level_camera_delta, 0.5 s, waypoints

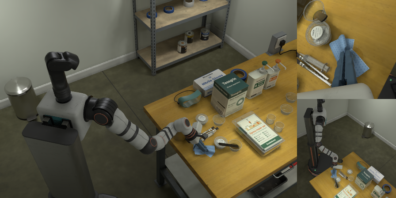R 271 1436 1032, 59 79 -18, -29 0 -96, 2. Camera 1458, -2 71 70, 100 2 0

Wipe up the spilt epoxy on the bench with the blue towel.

R496506486499502499498
